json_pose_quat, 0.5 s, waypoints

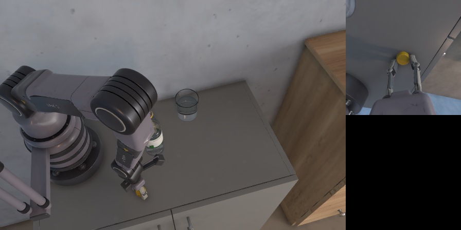R 192 -182 19, -1 1 -100, 54 -84 -1, 30. Camera 261 -516 853, 10 56 -82, 97 -25 -6
{"arm": {"position": [0.192, -0.182, 0.019], "rotation": [0.004, -0.959, -0.284, 0.002], "gripper": 0.030}}

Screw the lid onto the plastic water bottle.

{"arm": {"position": [0.203, -0.161, 0.078], "rotation": [0.003, -0.883, -0.469, 0.003], "gripper": 0.000}}
